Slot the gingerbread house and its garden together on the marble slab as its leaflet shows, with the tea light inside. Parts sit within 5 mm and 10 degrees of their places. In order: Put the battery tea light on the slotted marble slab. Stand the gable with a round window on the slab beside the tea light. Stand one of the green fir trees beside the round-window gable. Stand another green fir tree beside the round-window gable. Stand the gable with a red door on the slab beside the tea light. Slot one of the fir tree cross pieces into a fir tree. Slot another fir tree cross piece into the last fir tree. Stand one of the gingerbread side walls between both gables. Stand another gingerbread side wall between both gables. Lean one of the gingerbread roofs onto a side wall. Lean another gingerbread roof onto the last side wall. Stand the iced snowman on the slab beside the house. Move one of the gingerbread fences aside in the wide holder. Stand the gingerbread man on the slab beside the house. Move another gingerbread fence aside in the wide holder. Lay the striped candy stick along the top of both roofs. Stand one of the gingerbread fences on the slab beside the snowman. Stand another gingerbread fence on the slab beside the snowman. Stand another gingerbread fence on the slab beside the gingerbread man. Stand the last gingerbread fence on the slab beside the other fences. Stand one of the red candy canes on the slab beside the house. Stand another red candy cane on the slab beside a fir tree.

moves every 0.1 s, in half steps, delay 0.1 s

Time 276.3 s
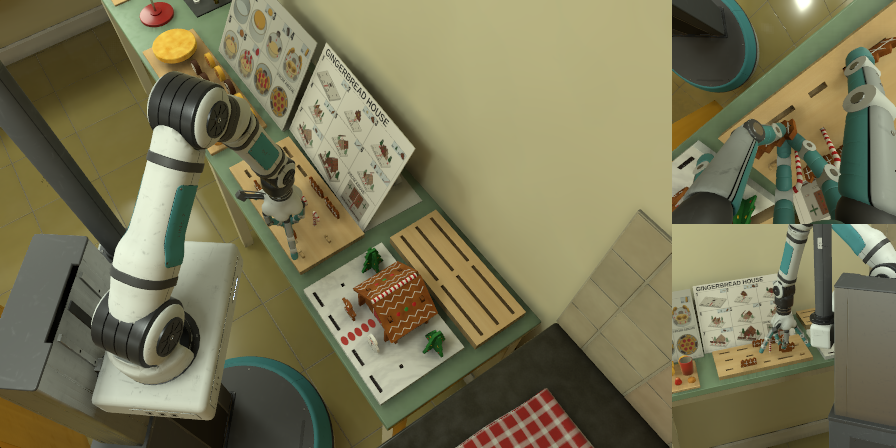C560 R451821437496600507585500552004t500490646i600468640m507508646r494508647l401468641e436666393

R548456403498500500500l504501502
R553482396i496501502m494492495l505502502
R555500396
R553512394i497501502l504501502
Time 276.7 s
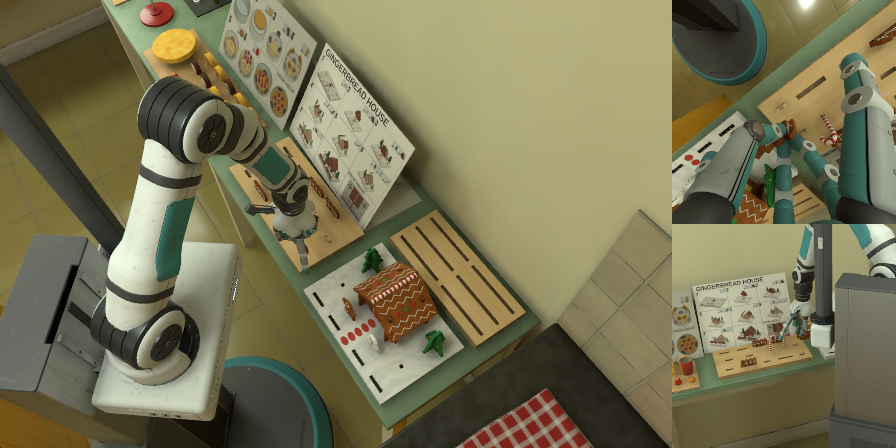C560 R461812418496600507585500552004t500490646i595469643m507508646r494508647l407470643e440656379

R553514394
R554514392
R553514394498498498500
R551516393i501500499m494493494r508490492
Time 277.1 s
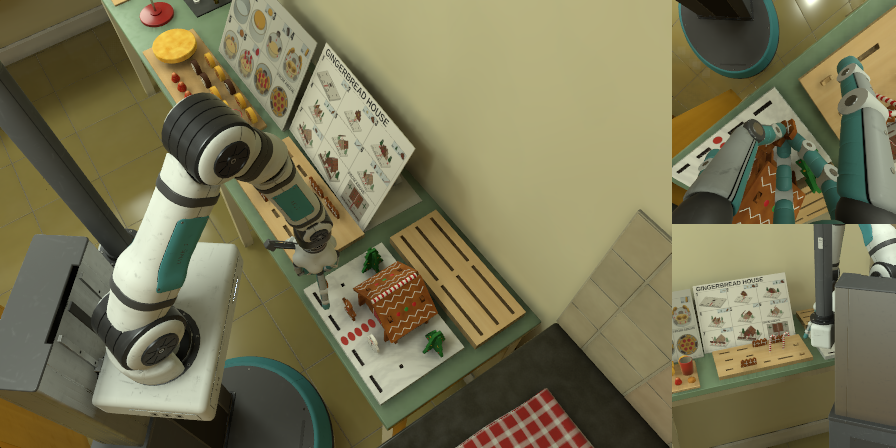C560 R474815393495600506585500552004t500490646i592470645m507508647r494508647l410471645e453656367

R553516394
R554516392
R552516392i498500501m494493495
R551516393
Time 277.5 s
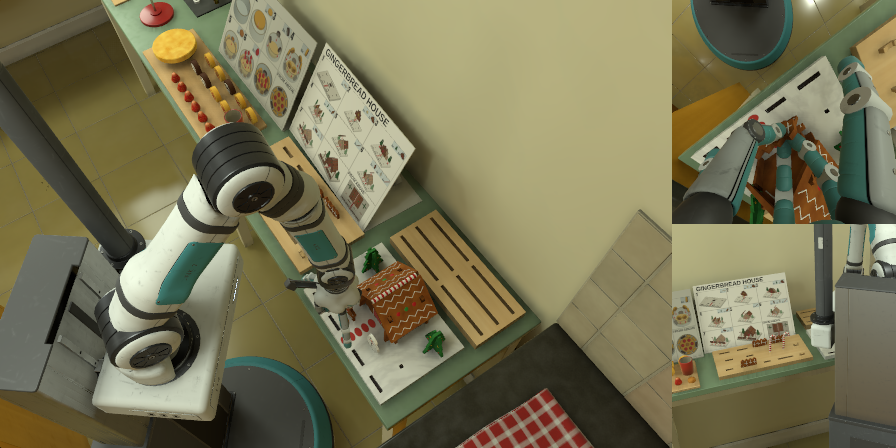C560 R485817374496600506585500553004t500490646i593470644m507508646r494508646l410471645e461657357

R553516394
R551516397
R546518405
R535526426
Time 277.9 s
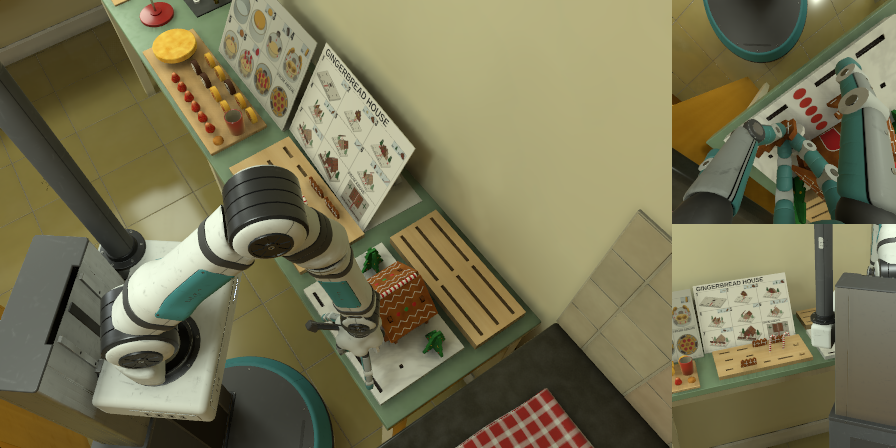C560 R496821352496600506585500553004t500490646i590470645m507508646r495508646l410471645e469661343

R526534449
R513530473t501511494m494494496r507489493
R503520488
R499510496t501511493m493491494r507489492
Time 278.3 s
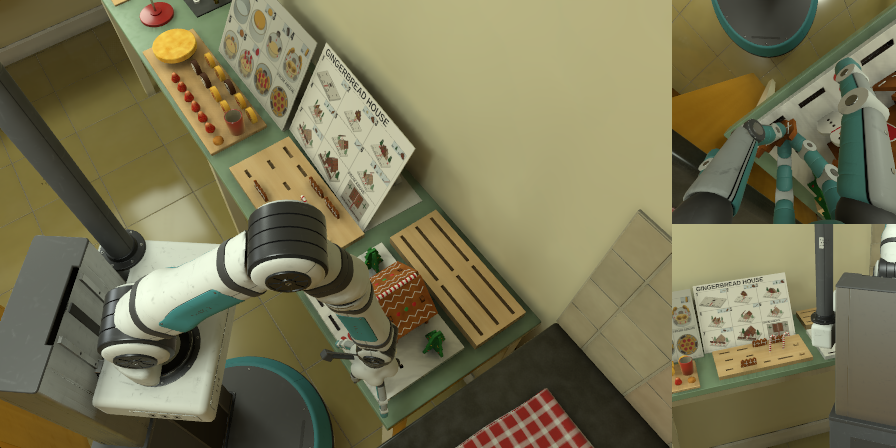C560 R502827340496600506585500553004t500490646i590470645m507508646r495508646l410471645e476667335

hold
R498500498
hold
hold
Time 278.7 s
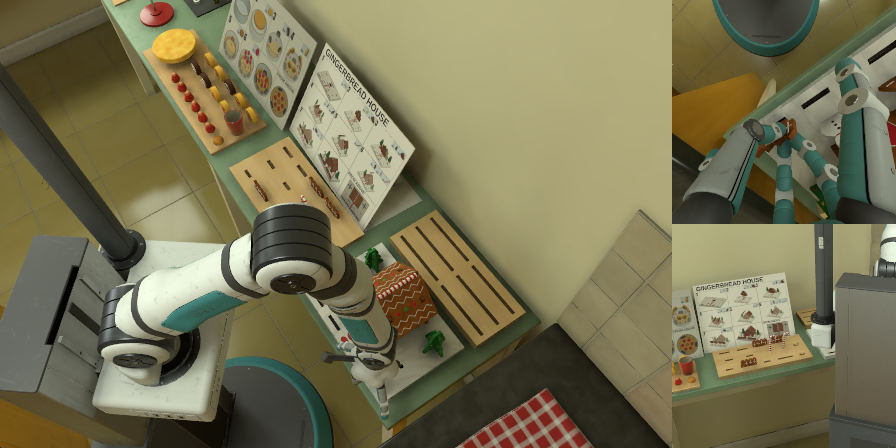C560 R502829340496600506585500553004t500490646i590470645m507508646r495508646l410471645e477668335

hold
hold
Rt501512493m493492494r506489492
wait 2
R496498500
hold
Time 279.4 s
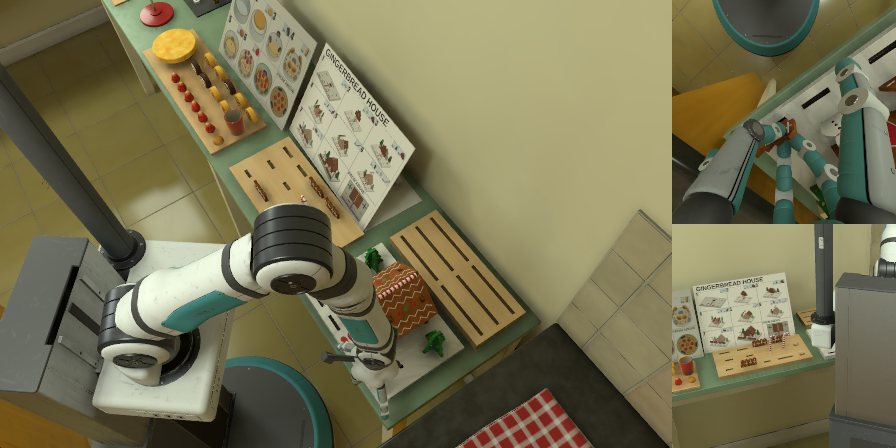C560 R502829340496600506585500553004t500490646i590470645m507508646r495507646l410471645e477668335

hold
hold
R498500498498498498500t501511494r505488493
R498500500496498498500t501511494
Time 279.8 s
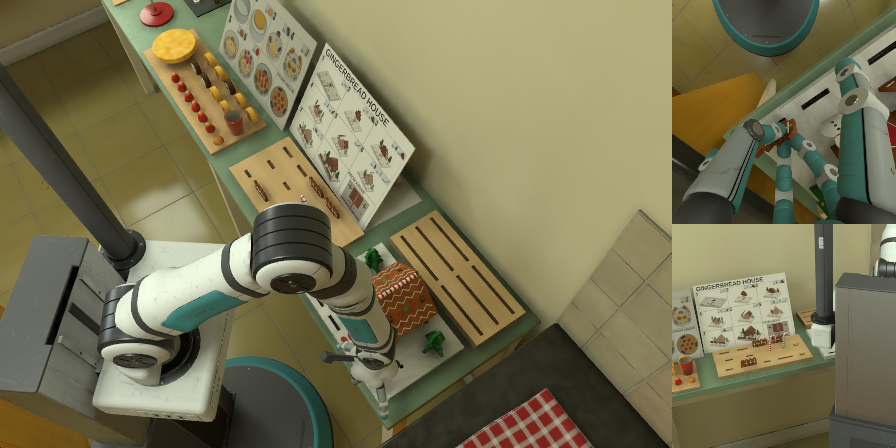C560 R502829340497600505584500554004t500490646i590470645m507508646r495507646l410471645e477668335

R498500500494498497500t501512493
R498500500493498495500
R498502500493500495500
R498500500495500495500
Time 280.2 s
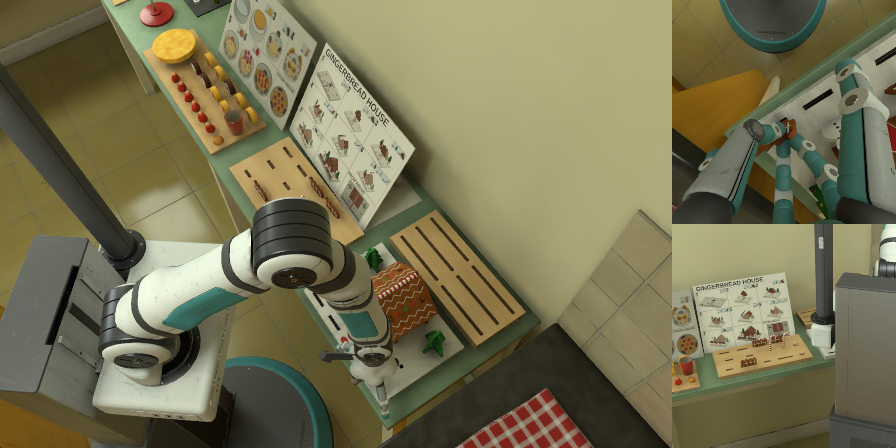C560 R502829340499600501584500555004t500489647i590470645m506508646r494507646l410471645e477668337

R498500500496500498500
R498498500498500498500
hold
R498498498
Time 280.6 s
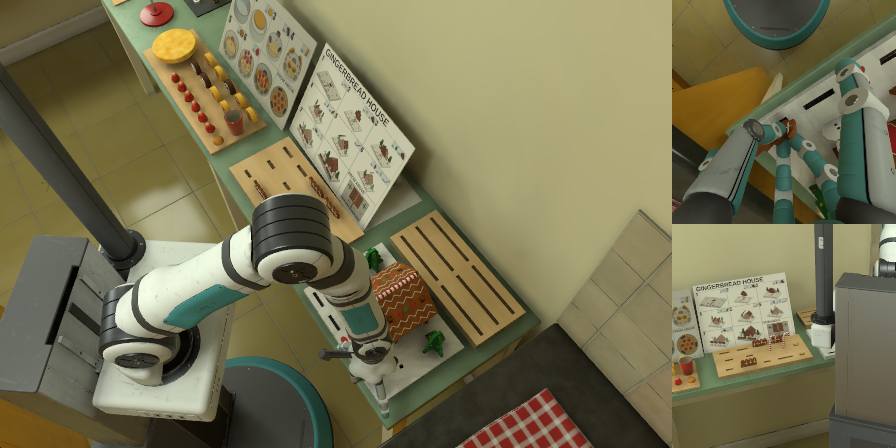C560 R502829341501600498584500554004t500489647i590470645m506508646r494507646l410471645e476668339

hold
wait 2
R498500500496496501500
R498500500492494503500
R498502498494496503500
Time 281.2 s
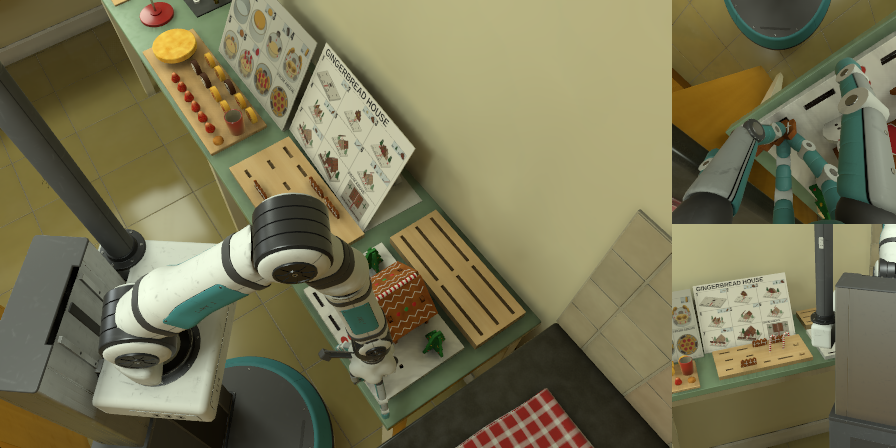C560 R502830340501600497583501555004t500489647i590470645m506508646r494507646l410471645e477668339

R500502498
R498502498
R498504498
R496506500
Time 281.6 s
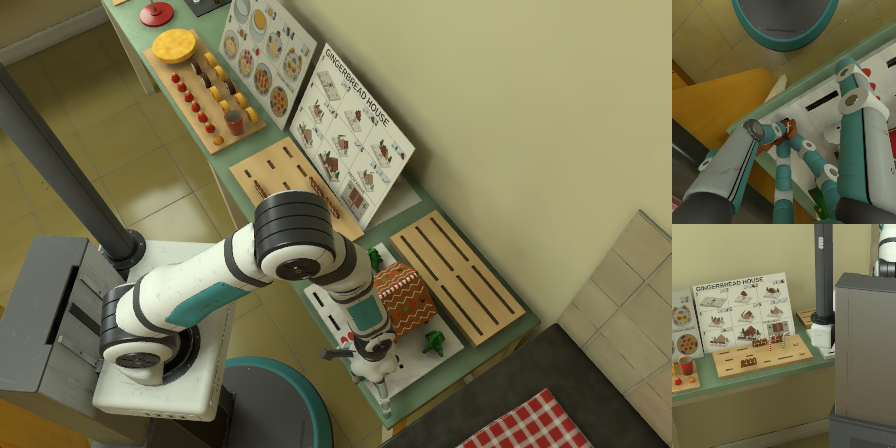C560 R503830340499600494582504557004t500489647i590470645m506508646r494507646l410471645e477669340

R498508500
R498508498t501512493m494491494r504488493
R498506498
hold
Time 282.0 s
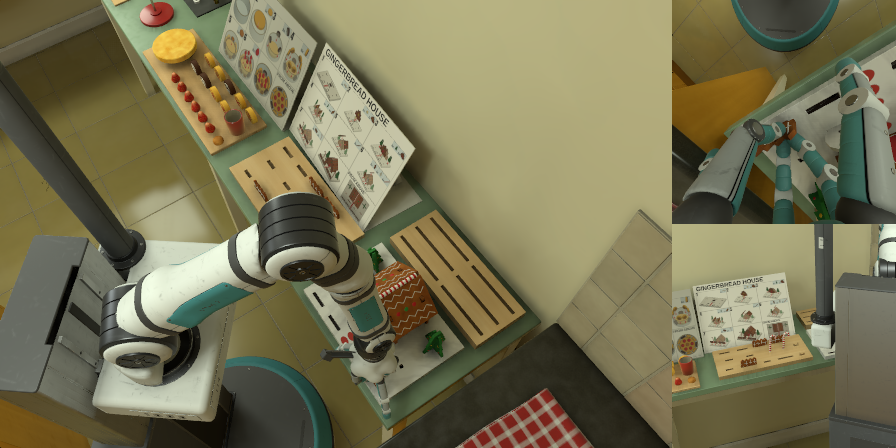C560 R503832340499600494582504557004t500489647i590470645m506508646r494507646l410471645e478671341

hold
hold
R498500498
hold
hold
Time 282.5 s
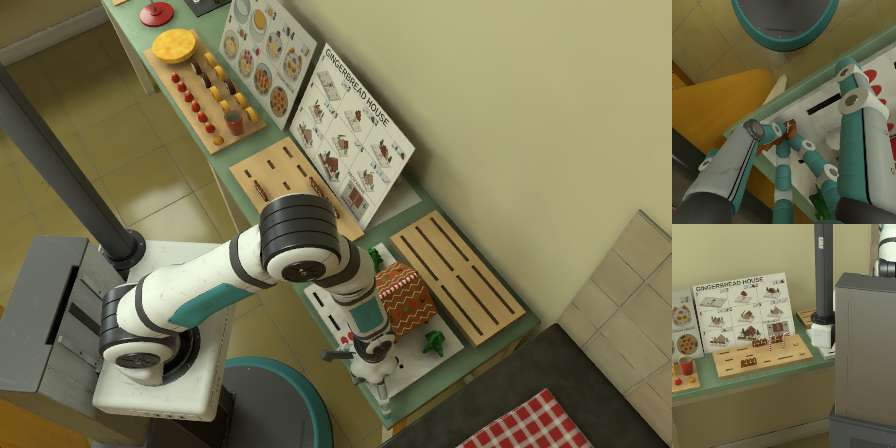C560 R503833340499600494582504557004t500489647i590470645m506507646r494507646l410471645e479671341

hold
Rt500506496m497496497r502494496
Rt500501500m500499500r500499500
Rt500499500m500501500r500501500
Rm500501500r499501500
Rt500500499m501501499
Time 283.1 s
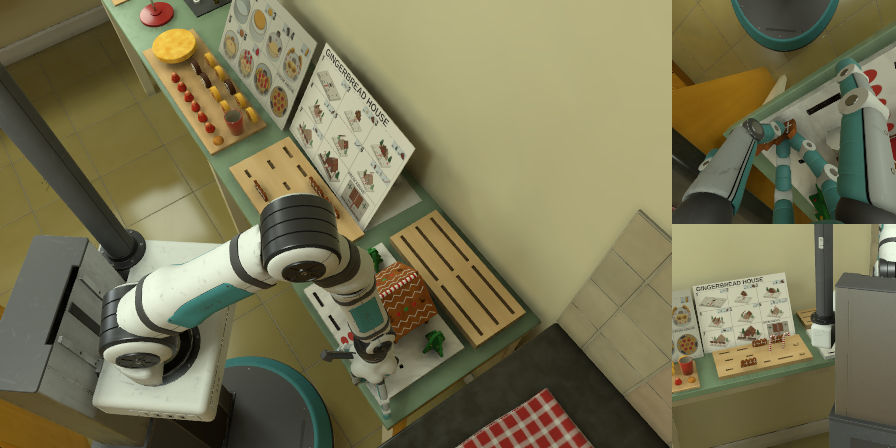C560 R503833340499600494582504557006t500488647i590470645m507508647r493508647l410471645e479671341

Rt500499499r499501499
Rt500497500m502502500r499502500
Rt500497500
Ri505498497m501502500r499502500l495498497
Rt500500499i513496492r499502500l487496492
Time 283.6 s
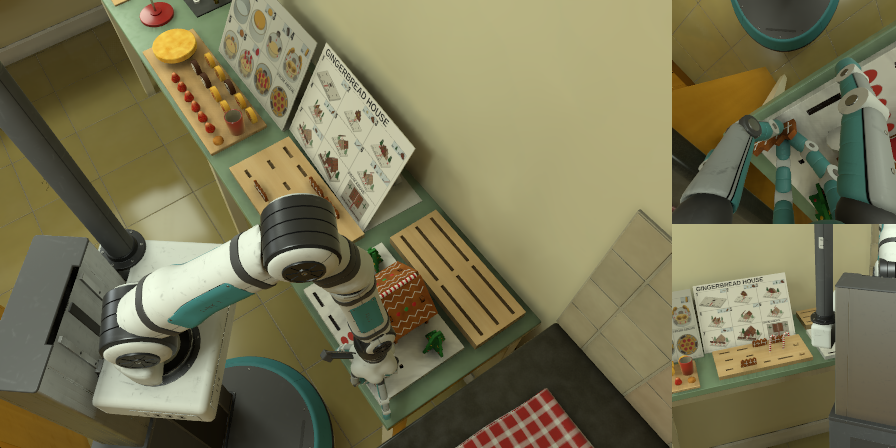C560 R503833340499600494582504557012t500485647i590470645m509510646r492510646l410471645e479671341

Rt500501500i513496492m500501500l484495491
Ri513496491l485495490
Ri511497491r500501500l489497492
Ri509497493m500501500l493498494
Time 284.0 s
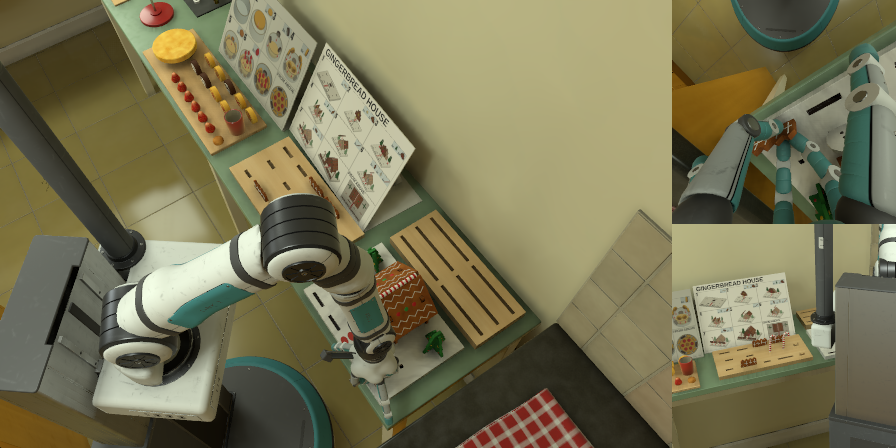C560 R503833340499600494582504557013t500485647i604466637m509511646r491511646l395466636e479671341

Rl496499496
R498494500
R498486500i501500499l497499497
R496472500l498499498
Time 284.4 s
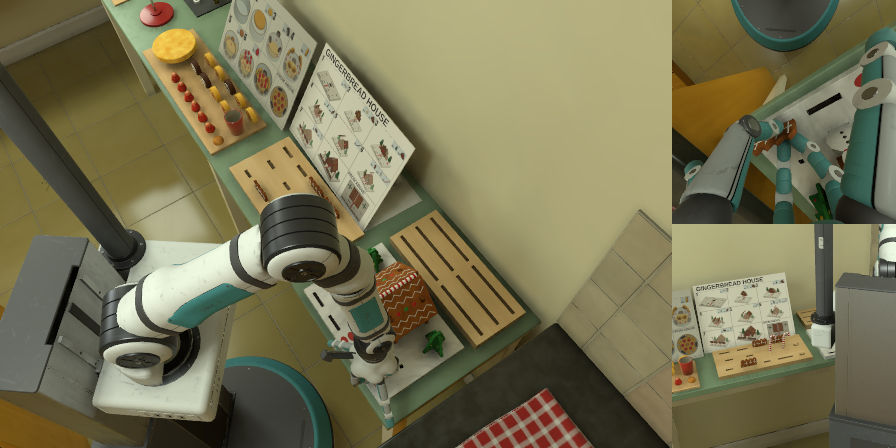C560 R503832340499600494582504557014t500485647i612463630m509512646r491512646l391464632e478671341

R496454500
R495438509t500499500l496499496
R493424527502500500500
R483418552
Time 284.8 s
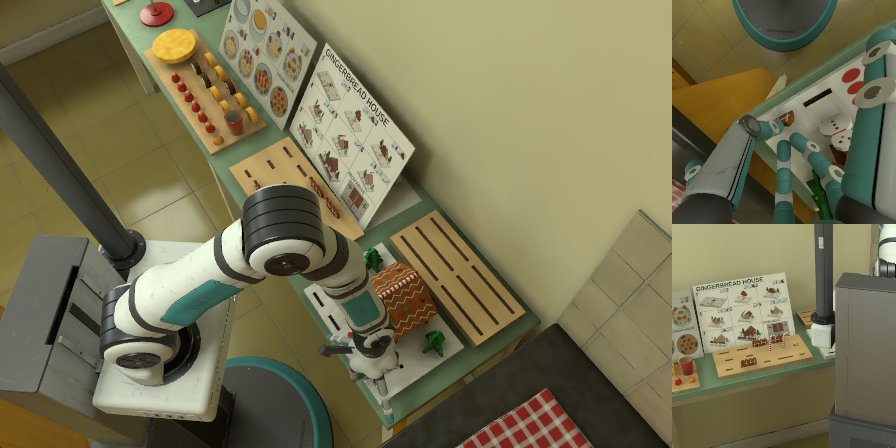C560 R502824341499600494582504557014t500485647i612464629m509512646r491512646l390464632e472664341

R479416576504500502500
R474424594504502502500
R471440603506502503500
R471460607
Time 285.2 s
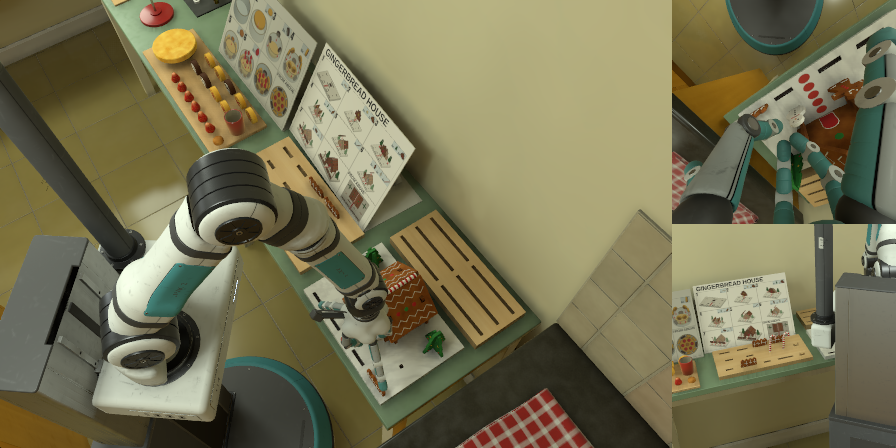C560 R498805360499600496583503556015t500484647i612464629m509512646r491512646l389464631e454650349

R472482609506500503500
R472498609506500503500
R470506609506502503500
R470508609506502503500
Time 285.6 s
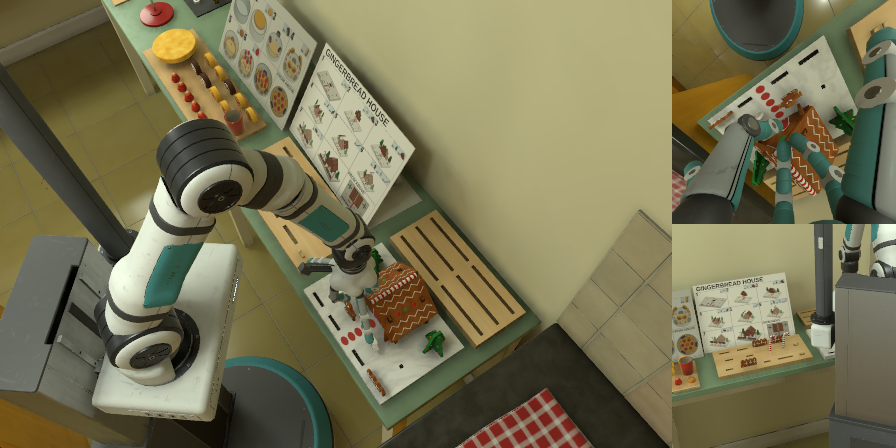C560 R492802380498600499583503556015t500484647i612464629m509512646r491512646l389464631e451650356

R470508609506502503500
R470508609508500503500
R470508609
R470508609506502501500
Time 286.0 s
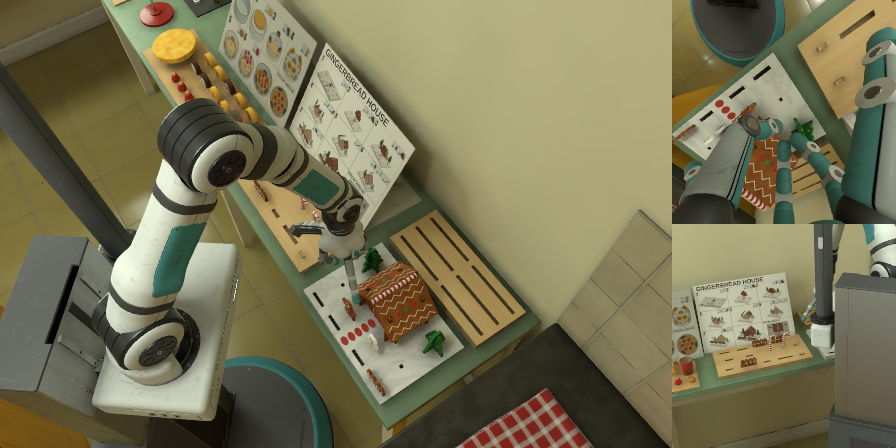C560 R486803404496600502583502555015t500484647i612464629m509512646r491512646l389464631e449653367

R472506609506502501500
R470506609506502503500
R470508609506502503500
R472508609508500501500
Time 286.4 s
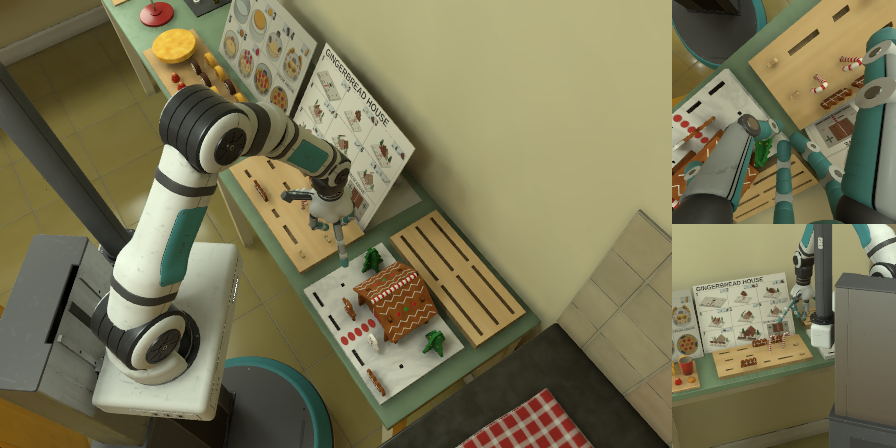C560 R480805428495600505584502555015t500484647i612464629m509512646r491512646l389464631e446659379

R473506607508500501500
R471512607506502503500
R471526607506502503500
R474544598
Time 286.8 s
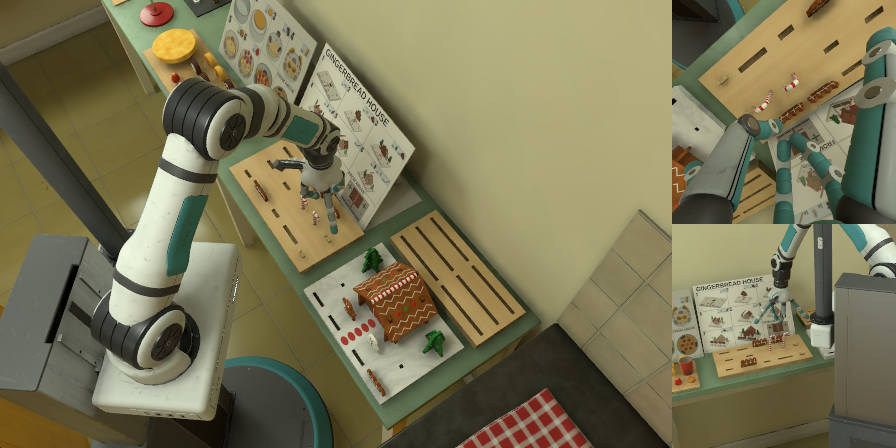C560 R474807451494599509584501554015t500484647i612464629m509512646r491512646l389464631e443667390

R478560582506500501500
R483566556
R490560531
R496542514
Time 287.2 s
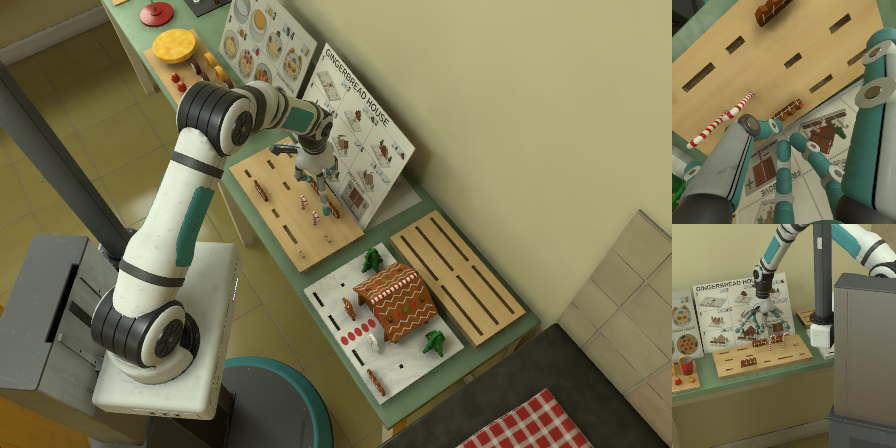C560 R469819469493599511584500554015t500484647i612464629m509512646r491512646l389464631e443681401

R500524504
R500512500
hold
R499502496
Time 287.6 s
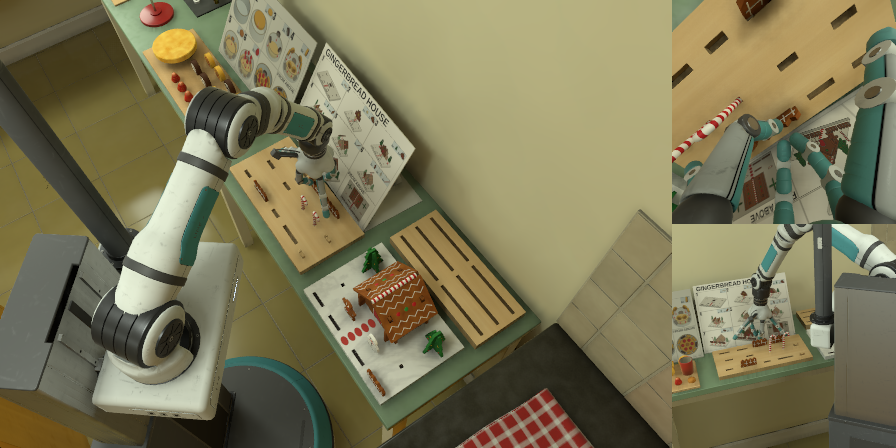C560 R469826472493599512584500554015t500484647i612464629m509512646r491512646l389464631e443687404

hold
hold
hold
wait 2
R500504500
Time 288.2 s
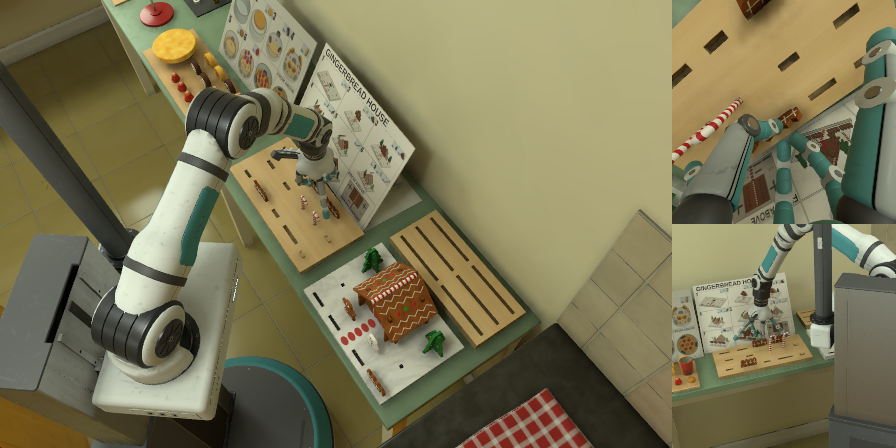C560 R469826471493599512584500554015t500484647i612464629m509512646r491512646l389464631e444687404

R500512500
R498520498
R498524498t500501500l498499498
R498520498t500504498i499500501m499498499r501498499
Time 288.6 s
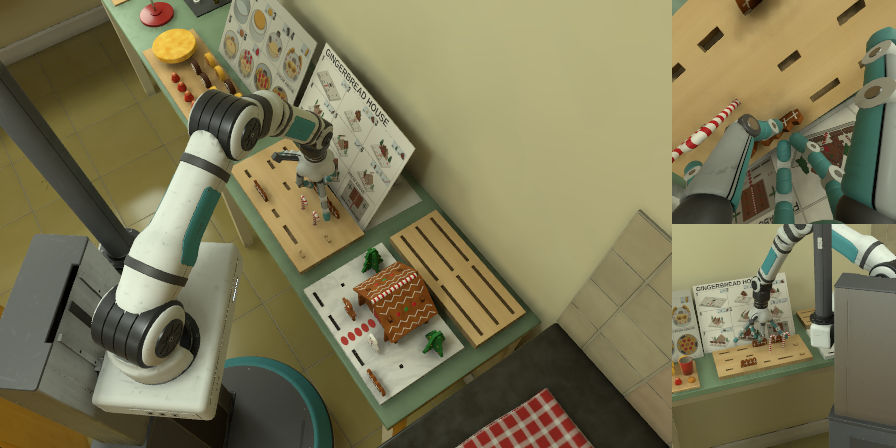C560 R469830472493599512584500554015t500484647i612464629m509512646r491512646l389464631e444689405

R500512500t500502500i501500500m500500501r500500501
Rt500504500m498497500r502497500
Rt500503501m498497501r502497501
Rt500505500m497496500r503496500
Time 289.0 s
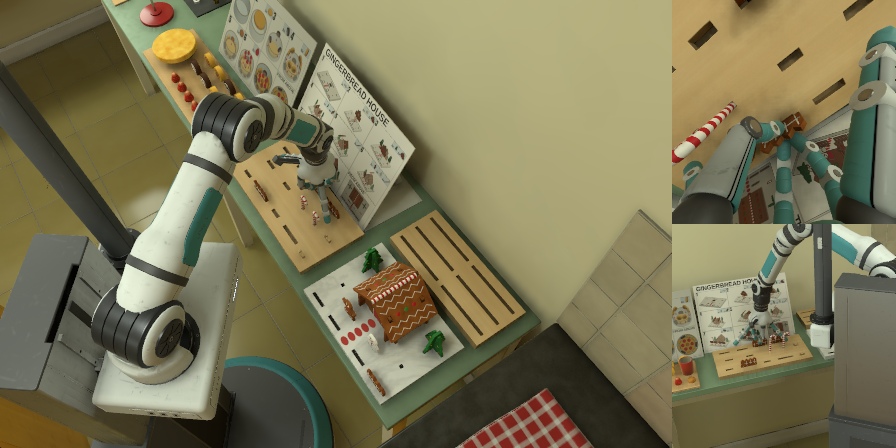C560 R469832472493599512584500554010t500488647i613464630m508511647r492511647l389464631e444691406

Rt500502500m497496500r503496500
Rt500502498m498498498r502498498
Rt500507496i499500500m496495496r504495496l500500499
Rt500512493i496501503m494492494r506492494l503501503
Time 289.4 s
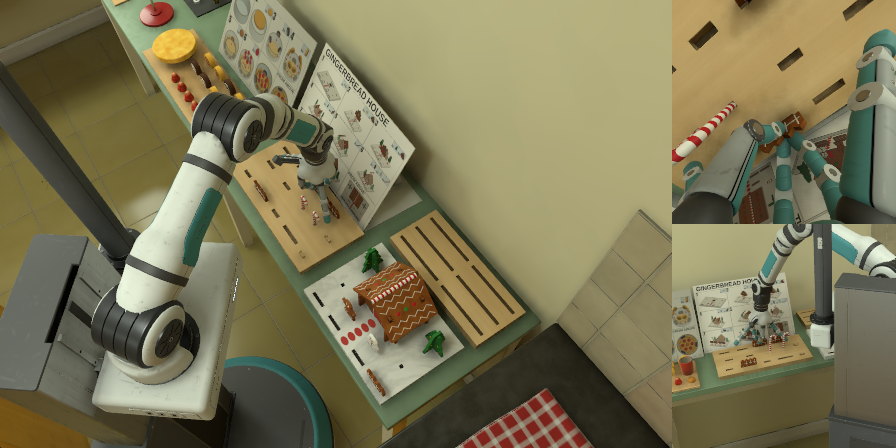C560 R469832472493599512584500554007t500489647i611464631m507509647r493509647l389464631e444691406

Rt500513493i494502505m493491494r507491494l506502505
R498490498i495502504l506502505
R499480496i497501503r507491494l506502504
R499462494i498500501l505502504
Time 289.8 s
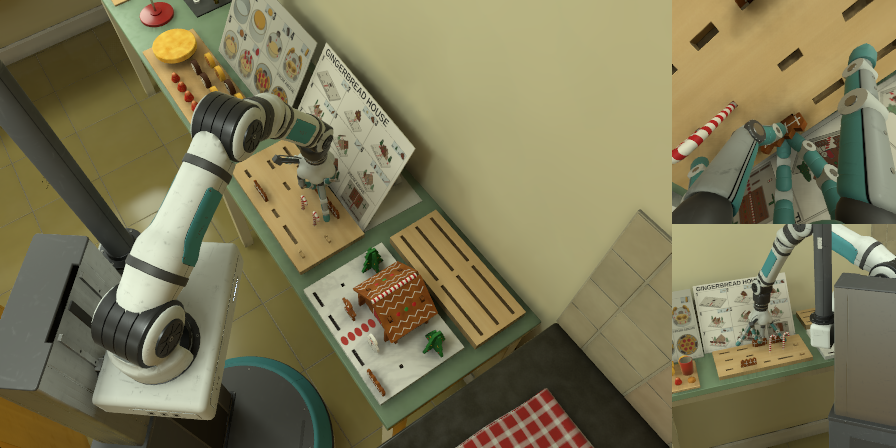C560 R469831472493599512584500554005t500490646i602467639m506509647r493508647l396466637e444691405

R502446486i499500500l504501503
R506428468i498500501l505502503
R511418447i495502503l501500501
R514420421i494502503l501500500
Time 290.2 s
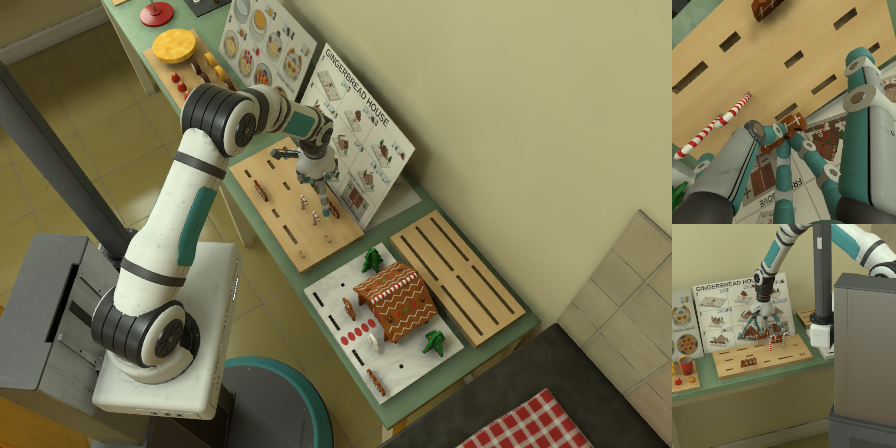C560 R470819467493599512584500554005t500490646i599468640m506509647r494508647l402468641e443682401

R518434401500500500500l502501501
R519458392500500498500i496501502l502501501
R522478388500500498500i495502502l504501502
R522490388
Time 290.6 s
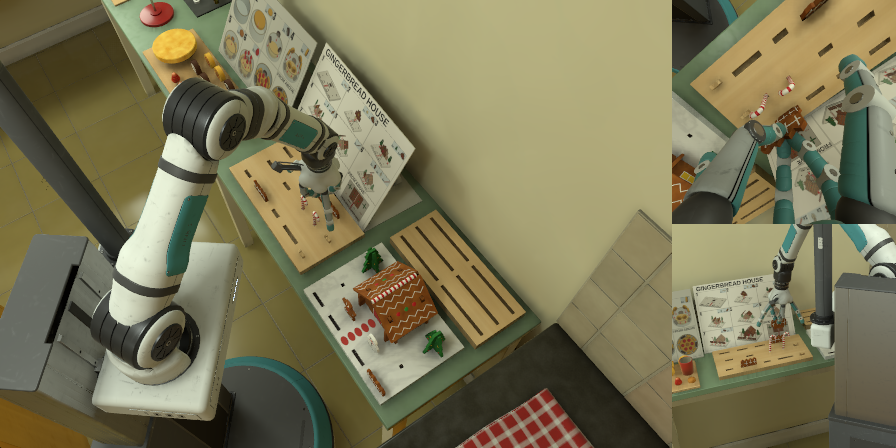C560 R474807447494599513584498553005t500490646i593470643m506509647r494508647l403469642e444665388

R522492388500500498500l504501502
R520494388l504501502
R520496388
R522496388500500498500
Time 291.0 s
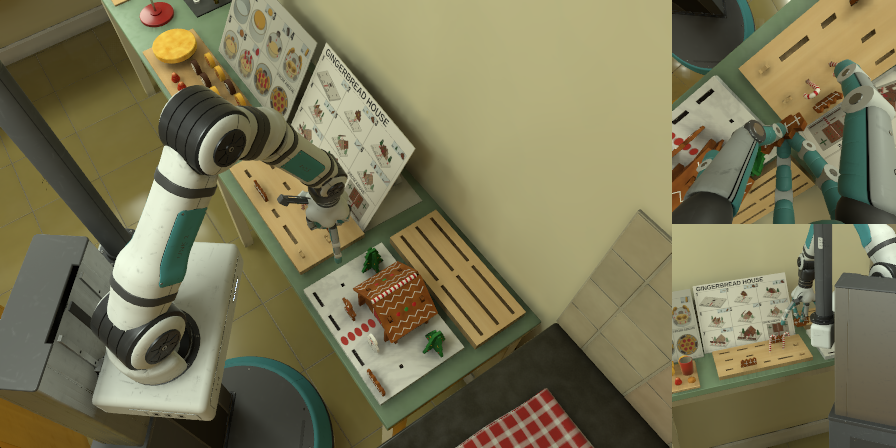C560 R479806423495599514584497554005t500490646i589471645m506509647r494508647l408470644e446657376

R522496388l502501501
R520496388
R520496388500500498500
R520494388
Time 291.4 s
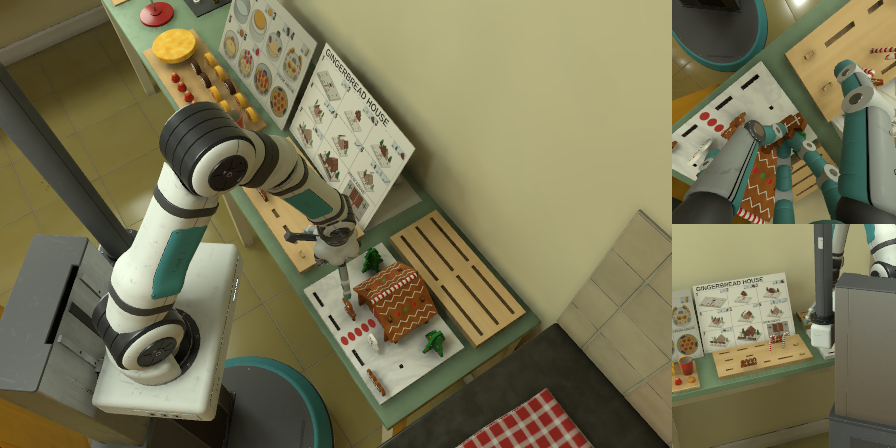C560 R484805399495599515584496554005t500490646i589471645m506509647r494508647l410471645e450653364

R520496388498500498500
R522502388498500498500
R522514388500500498500
R520534390500500498500
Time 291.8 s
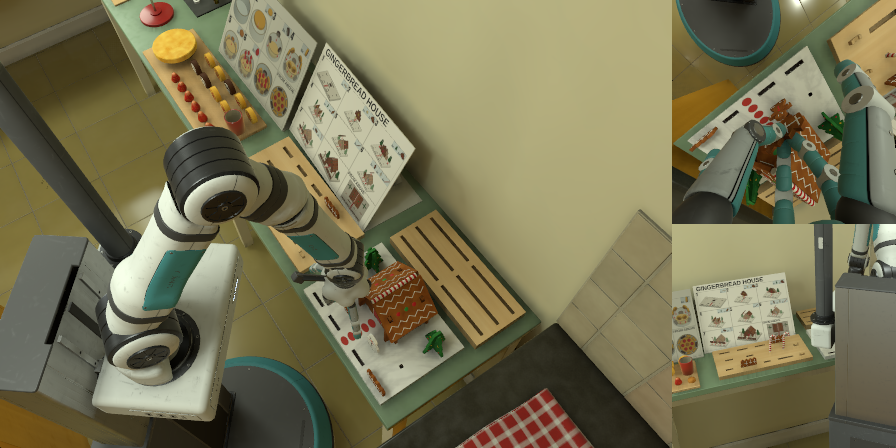C560 R489805375497599515584494554005t500490646i589471645m506509647r494508647l410471645e453650352

R519554398
R514568415498500498500
R512574435
R505566460
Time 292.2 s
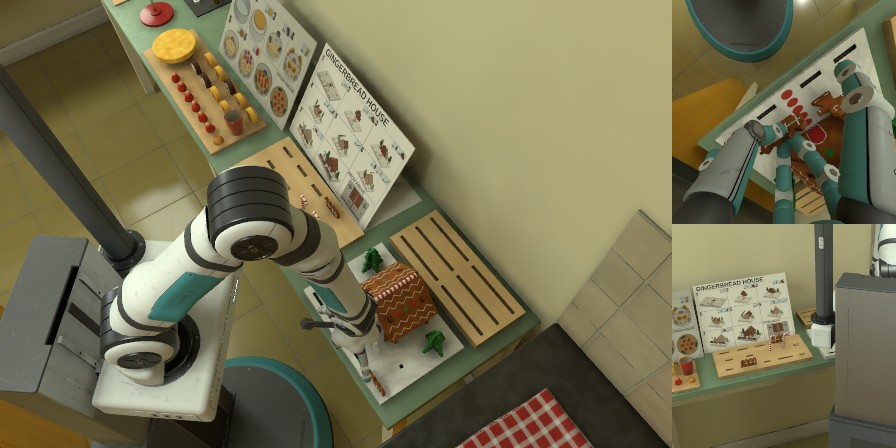C560 R494817356498599516584493554005t500490646i589471645m506509647r494508647l410471645e465656342

R500550482
R497530494
R498516498
R498508498
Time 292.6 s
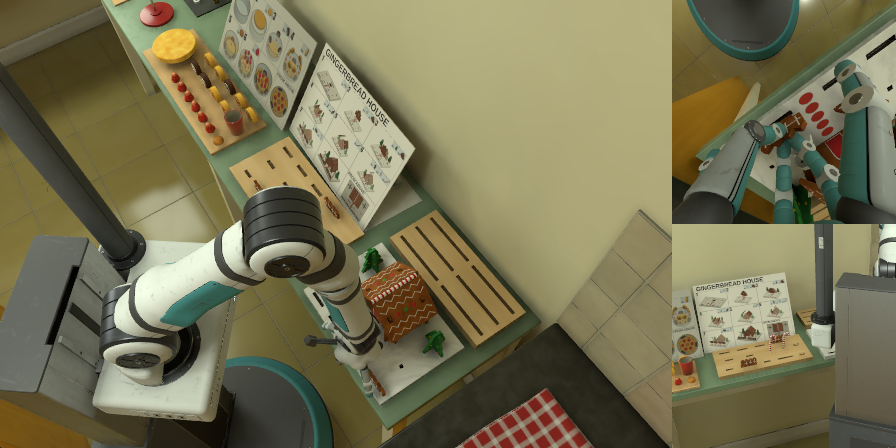C560 R494827352498599515584494554005t500490646i589471645m506509647r494508647l410471645e474665340

hold
R498500500
hold
hold
hold
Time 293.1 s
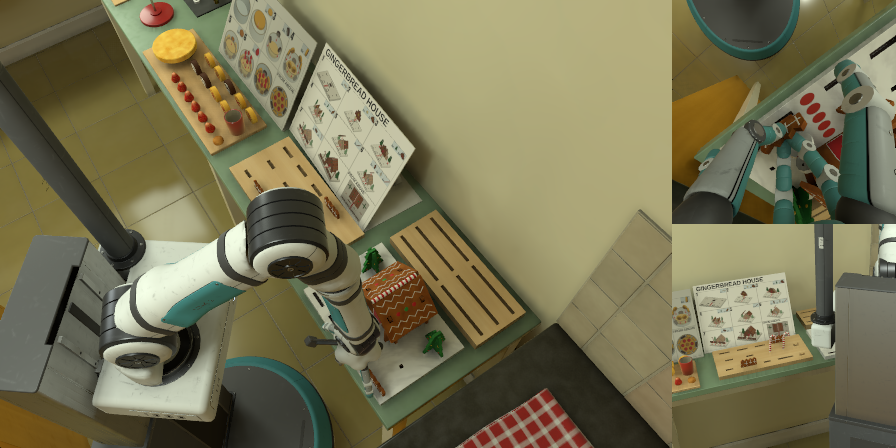C560 R494828352498599515584493554005t500490646i589471645m506509647r494508647l410471645e475666340

hold
R496500498502500498500
R496502498502500496500
R496502498503500494500
R496502500501502494500
